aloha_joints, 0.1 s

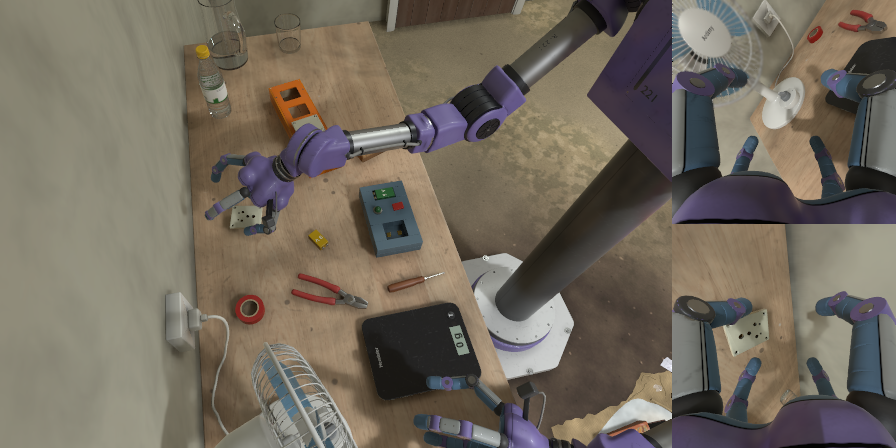R joints 43 -1 61 1 -73 91, 885 -320 87, 65 -27 -71, 20 -84 50, 121, tips 0 -71 179, 70 0 178, 0 70 179, -70 0 179. L joints 6 29 97 94 -50 51, 709 279 131, 77 -57 -27, -60 -80 -1, 137, tips 0 79 179, 78 0 179, 0 -78 179, -78 0 179. Camera 884 283 947, -20 -46 -86, -92 39 0
[0.107, 0.507, 1.691, 1.633, -0.871, 0.886, 0.70, 0.000, 0.079, 0.179, 0.078, 0.000, 0.179, 0.000, -0.078, 0.179, -0.078, 0.000, 0.179, 0.746, -0.018, 1.060, 0.024, -1.280, 1.581, 0.62, 0.000, -0.071, 0.179, 0.070, 0.000, 0.178, 0.000, 0.070, 0.179, -0.070, 0.000, 0.179]

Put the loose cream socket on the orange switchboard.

[0.107, 0.507, 1.691, 1.634, -0.871, 0.885, 0.70, 0.000, 0.078, 0.179, 0.079, 0.000, 0.179, 0.000, -0.079, 0.179, -0.079, 0.000, 0.179, 0.759, -0.013, 0.989, -0.010, -1.214, 1.588, 0.59, 0.000, -0.066, 0.179, 0.065, 0.000, 0.178, 0.000, 0.065, 0.179, -0.065, 0.000, 0.179]
